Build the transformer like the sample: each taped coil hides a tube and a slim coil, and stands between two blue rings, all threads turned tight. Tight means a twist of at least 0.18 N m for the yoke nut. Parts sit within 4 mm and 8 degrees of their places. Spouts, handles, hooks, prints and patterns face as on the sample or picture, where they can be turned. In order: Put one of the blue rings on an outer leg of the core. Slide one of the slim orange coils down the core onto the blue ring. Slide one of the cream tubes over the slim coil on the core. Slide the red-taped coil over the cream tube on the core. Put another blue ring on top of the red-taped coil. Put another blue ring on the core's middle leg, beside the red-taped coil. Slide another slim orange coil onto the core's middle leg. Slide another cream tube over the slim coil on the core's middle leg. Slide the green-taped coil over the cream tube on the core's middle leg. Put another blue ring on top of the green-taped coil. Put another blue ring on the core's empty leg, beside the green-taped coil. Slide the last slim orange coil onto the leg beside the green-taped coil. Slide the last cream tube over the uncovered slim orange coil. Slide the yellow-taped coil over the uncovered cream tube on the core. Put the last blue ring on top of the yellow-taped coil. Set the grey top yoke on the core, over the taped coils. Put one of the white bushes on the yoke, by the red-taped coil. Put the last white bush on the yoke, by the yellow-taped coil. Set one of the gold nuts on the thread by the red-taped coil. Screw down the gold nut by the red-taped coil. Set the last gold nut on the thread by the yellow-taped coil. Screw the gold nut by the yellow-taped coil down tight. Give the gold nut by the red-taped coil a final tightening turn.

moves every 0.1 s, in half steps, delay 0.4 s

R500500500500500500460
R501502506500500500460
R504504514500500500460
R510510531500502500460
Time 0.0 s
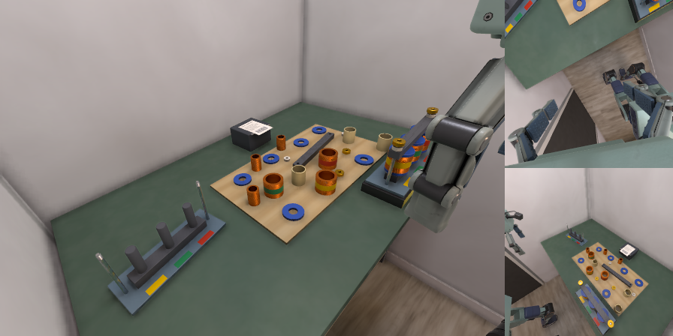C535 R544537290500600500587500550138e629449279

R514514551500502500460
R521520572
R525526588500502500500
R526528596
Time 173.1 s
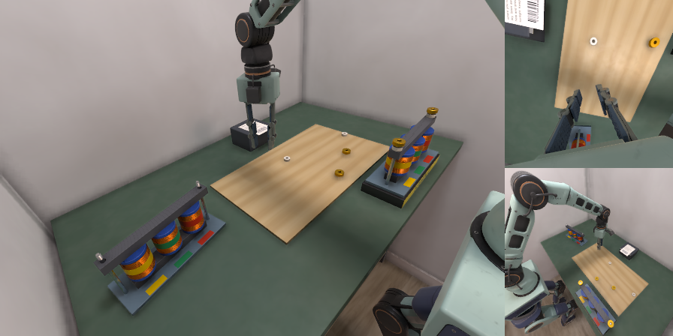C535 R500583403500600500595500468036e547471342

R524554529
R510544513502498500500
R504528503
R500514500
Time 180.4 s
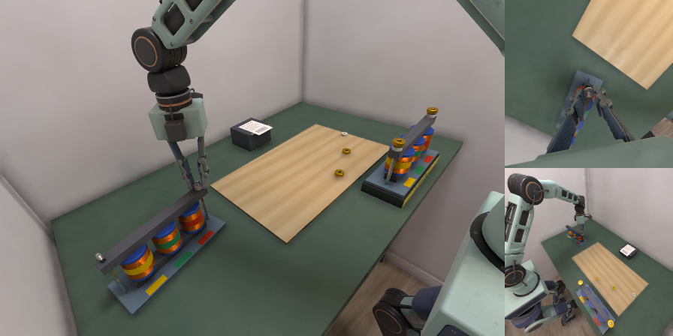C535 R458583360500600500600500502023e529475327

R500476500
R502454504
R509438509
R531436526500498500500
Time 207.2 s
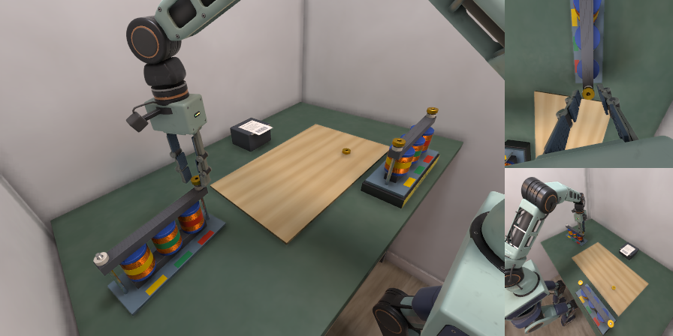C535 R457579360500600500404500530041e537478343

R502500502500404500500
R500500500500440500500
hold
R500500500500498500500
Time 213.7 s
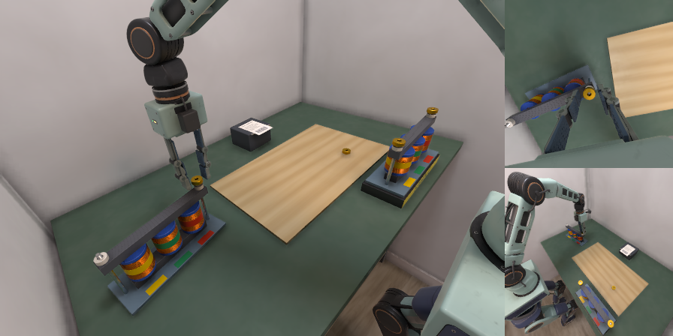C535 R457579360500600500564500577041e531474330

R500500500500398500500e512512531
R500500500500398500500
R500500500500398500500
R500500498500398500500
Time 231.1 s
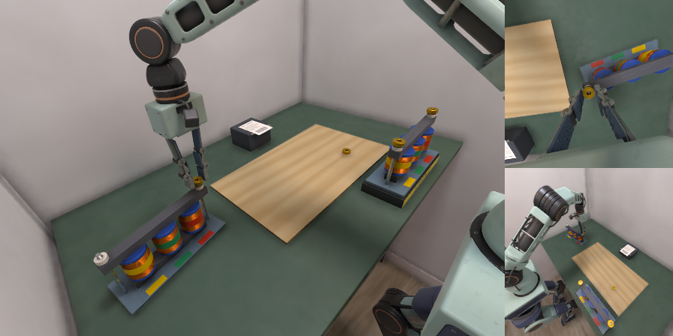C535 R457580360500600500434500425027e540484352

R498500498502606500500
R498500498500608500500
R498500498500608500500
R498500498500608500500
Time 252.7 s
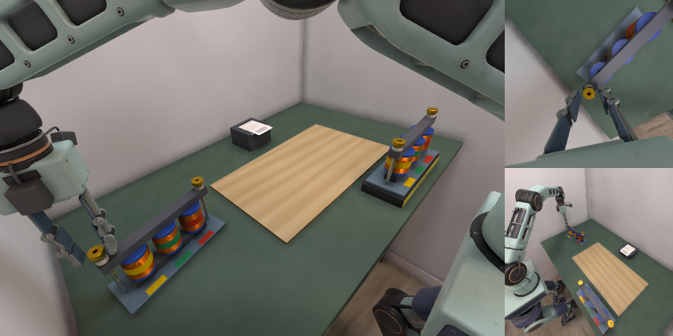C535 R422579313500600500588500547041e508493309

R500502500500398500500
R500500500500398500500
R500500500500398500500
R500500500500396500500e501510522
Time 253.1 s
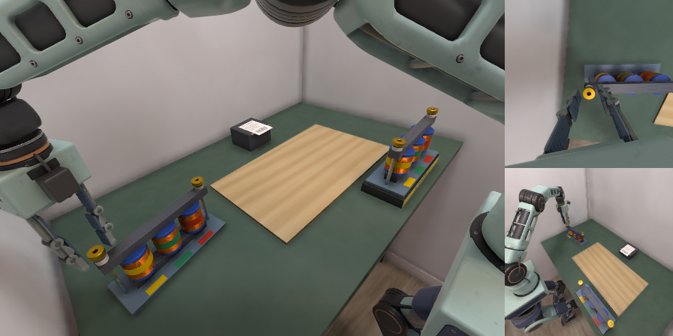C535 R422579313500600500529500596041e508493313

R500500500500398500500
R500500500500398500500
R500500500500396500500
R500500500500396500500
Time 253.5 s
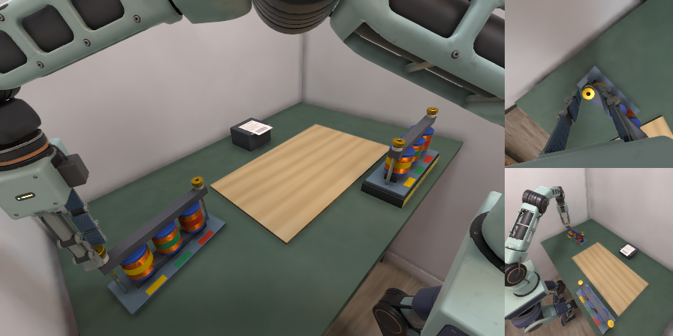C535 R422579313500600500453500588041e508495316

R500500500500398500500
R502502500500398500500
R500502500500398500500
R500500500500398500500
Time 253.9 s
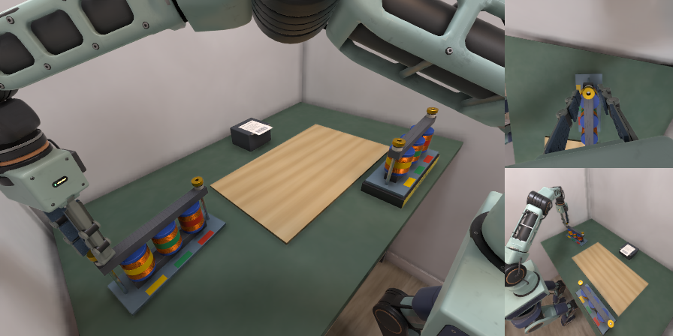C535 R422579313500600500404500529041e508497320

R500500500498404500500
R500500500498442500500
R500500500500480500500
hold
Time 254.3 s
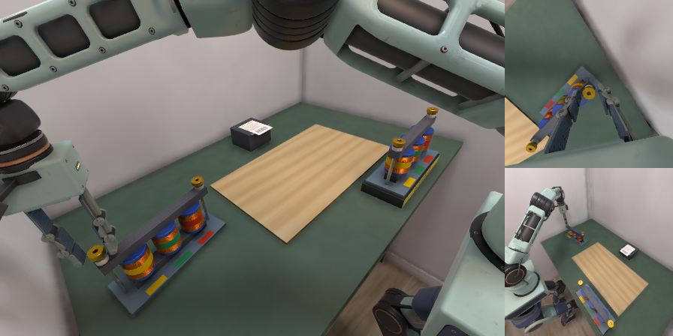C535 R422579313500600500411500453041e508498323

R500500500500500500476
hold
hold
hold
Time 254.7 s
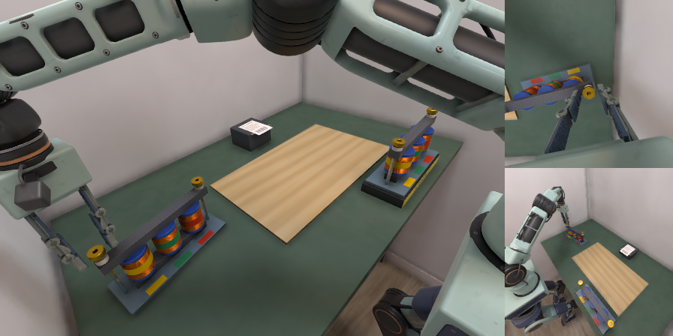C535 R422579313500600500442500419041e508500324

hold
hold
R500500500500508500500
R500500500500544500500
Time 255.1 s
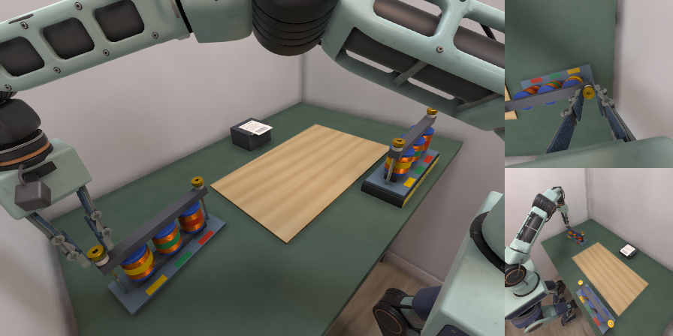C535 R422579313500600500442500419027e508500324

R500500500500582500500
R500500500502600500500e501492492
R500500500502602500500
R500500500500604500500
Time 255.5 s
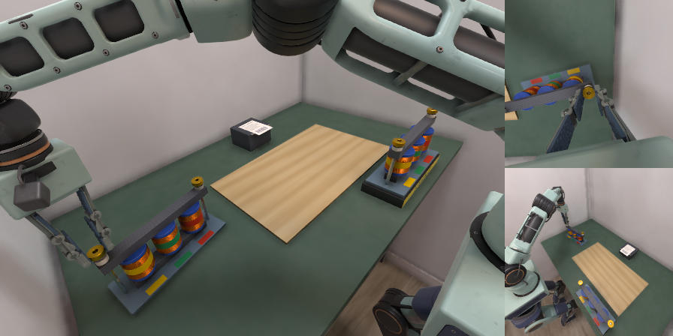C535 R422579313500600500440500420026e508500324

R500500500500604500500
R500500500500602500500
R498500500500602500500
R498498500500604500500
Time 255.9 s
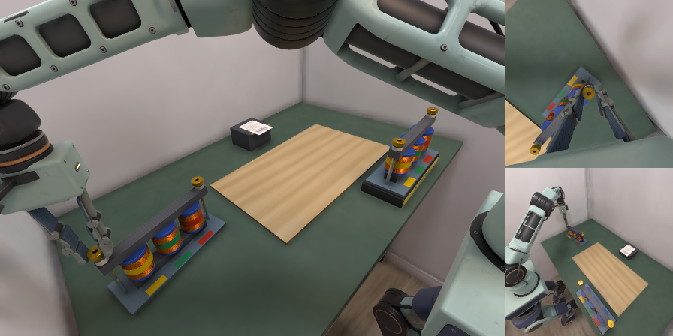C535 R422579313500600500403500477026e509498322

R498498500500602500500
R498498500500602500500
R498498500500602500500
R498498500500602500500
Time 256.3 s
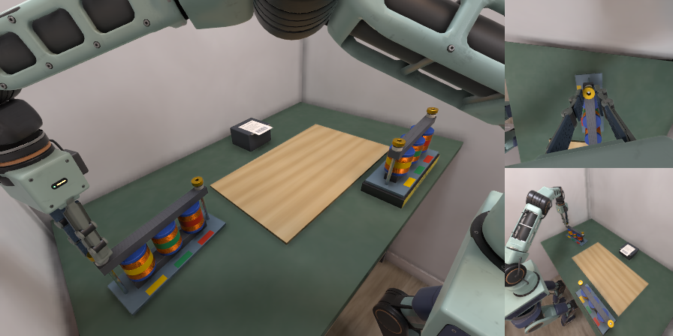C535 R422579313500600500415500553026e509496319

R500498500500604500500
R498498500500604500500
R498498502500602500500e499500488
R498498502500602500500
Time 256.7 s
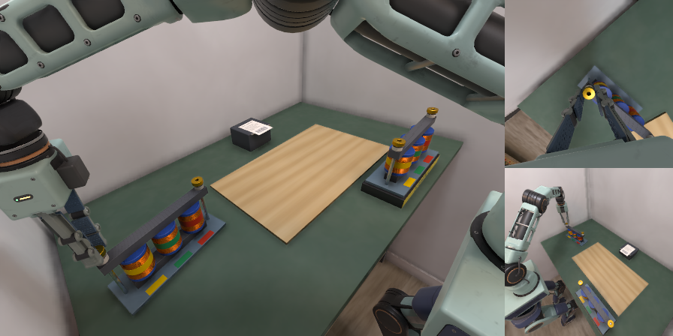C535 R422579313500600500477500597026e508494315

R498498502500604500500
R498498500502604500500
R498498500502594500515
R498498500500560500500
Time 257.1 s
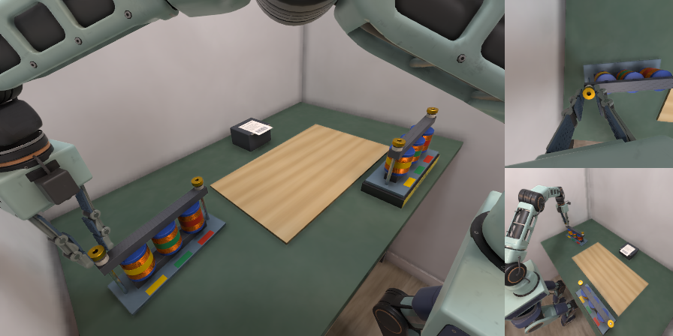C535 R422579313500600500552500585025e508493312

hold
R502502500
hold
hold
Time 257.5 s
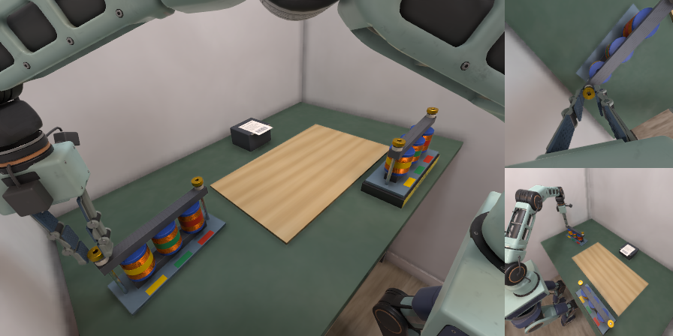C535 R422579313500600500597500525026e508493308

hold
hold
R500500500500494500500
R500500500500456500500
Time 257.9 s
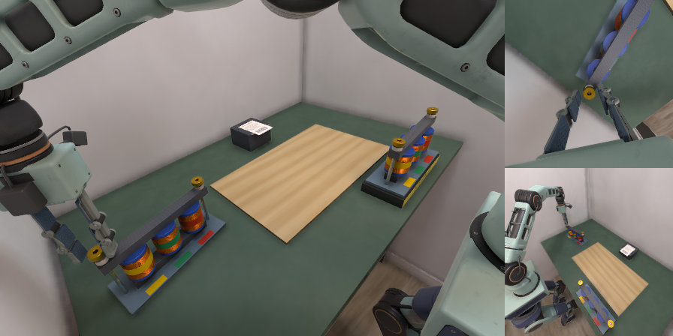C535 R422579313500600500599500516041e508492308

R500500502500418500500
R500500502500402500500
R500500500500398500500
R500500498500398500500
R500502500500396500500
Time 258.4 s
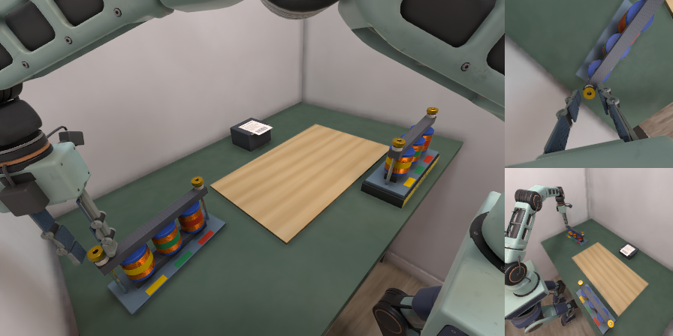C535 R422579313500600500595500531041e508493308

R500502500500398500500
R500500500500398500500e501508524
R500500500500398500500
R500500502500396500500
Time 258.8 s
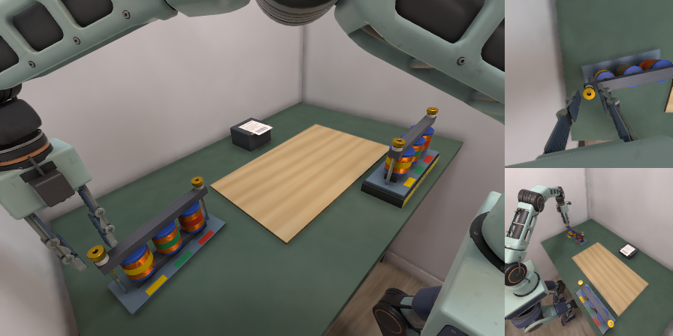C535 R422579313500600500547500588041e508493312

R502500500500398500500
R500500498500396500500
R500500500500396500500
R500500500500398500500
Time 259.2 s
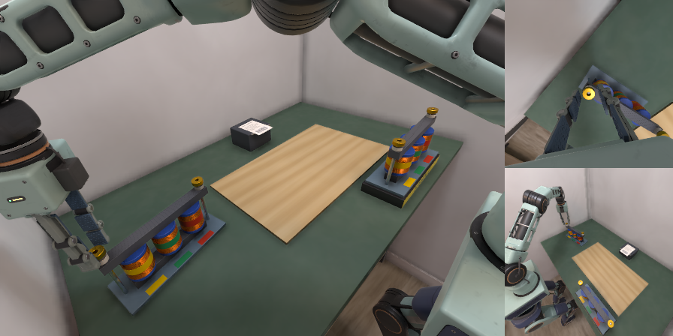C535 R422579313500600500471500596041e508495316

R500500500500398500500
R500500500500398500500
R500500500500398500500
R500500500500396500500
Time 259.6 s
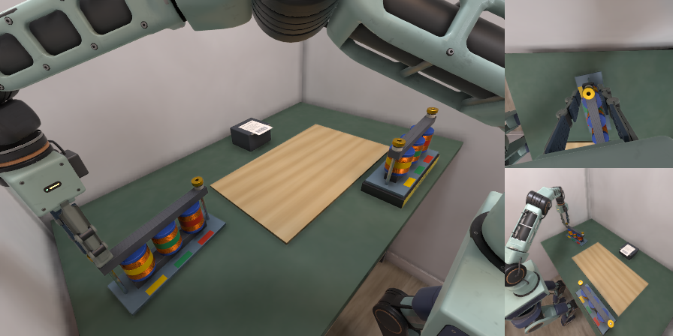C535 R422579313500600500412500547041e508496319

R500500500500398500500
R500500500500406500500
R500502500498442500500
R500502500498480500500
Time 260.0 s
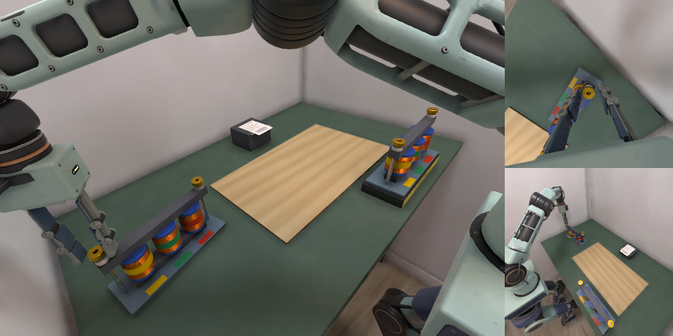C535 R422579313500600500404500471041e508498322

hold
R500498500500500500476
hold
hold
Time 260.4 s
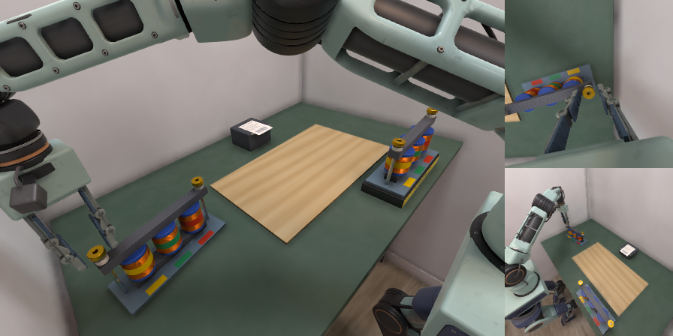C535 R422579313500600500441500419041e508500324

hold
hold
hold
R500500500500508500500
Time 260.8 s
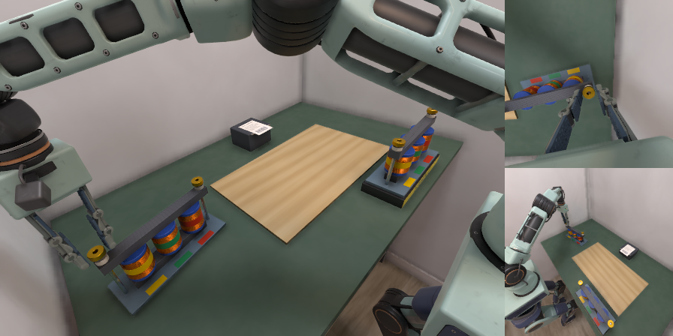C535 R422579313500600500442500418028e508500324

R500500500500544500500
R500500500502582500500e501496496
R500500500502598500500
R500500500500602500500
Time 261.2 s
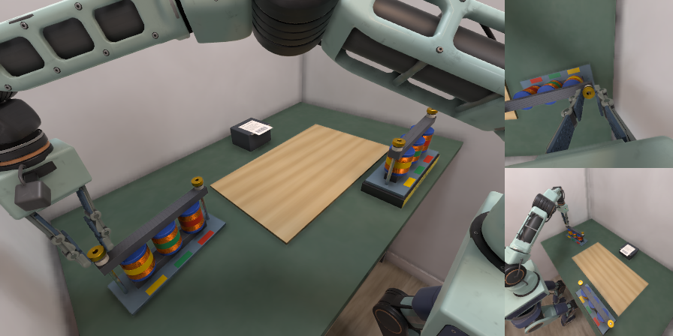C535 R422579313500600500442500419026e508500324

R500500500500604500500
R500500500500604500500
R500500500500604500500
R498500500500602500500
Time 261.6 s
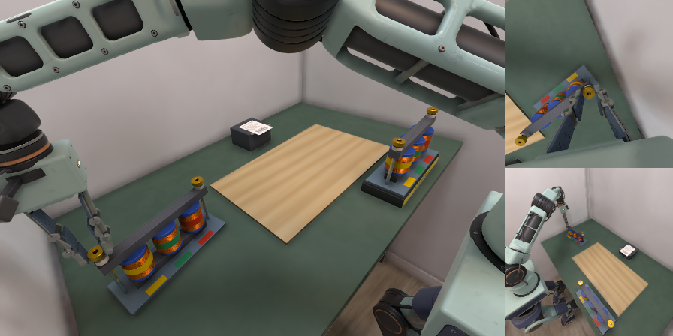C535 R422579313500600500409500458026e508499323

R498500500500602500500
R498500500500602500500
R498500500500602500500
R498500500500602500500
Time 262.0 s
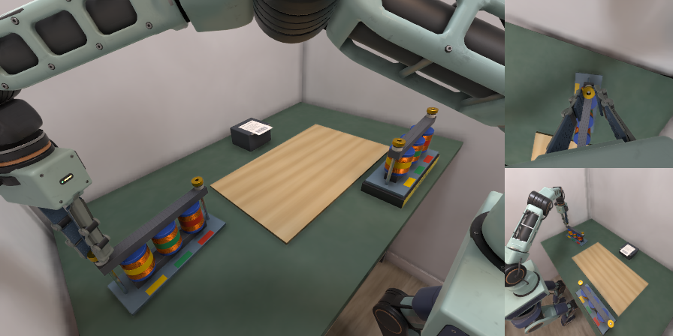C535 R422579313500600500406500535026e509496320

R498500500500604500500
R498500500500604500500
R498500500500602500500
R498500502500602500500
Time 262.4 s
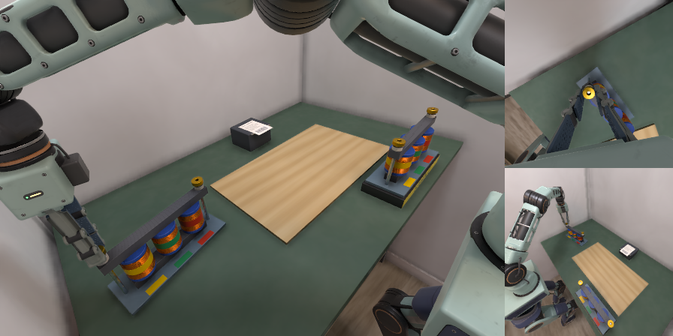C535 R422579313500600500458500591026e509494316

R498500502500602500500
R498500502500604500500e499498488
R498498502500604500500
R498498502500596500515
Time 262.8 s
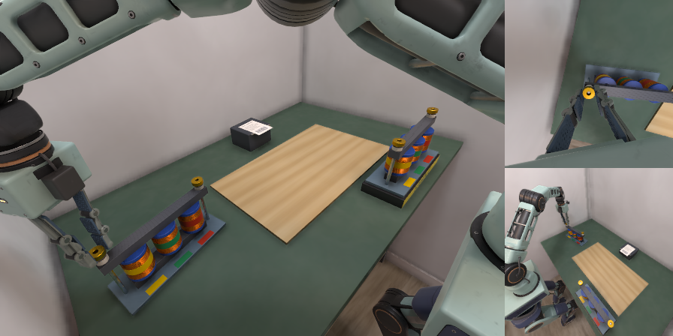C535 R422579313500600500535500594025e508493312

R498500502502560500500
hold
hold
R500500500500500500500
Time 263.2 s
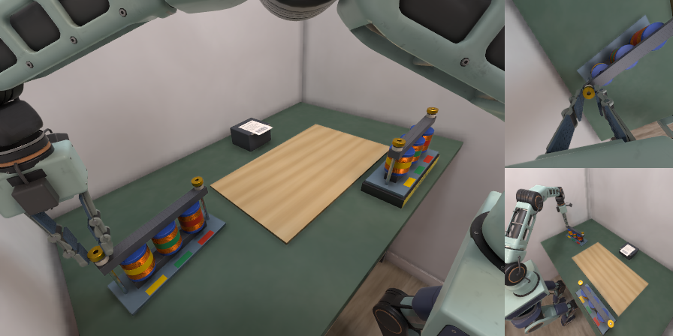C535 R422579313500600500591500542026e508492309

hold
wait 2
R502500500500492500500
R502500500500456500500
R500500500500418500500
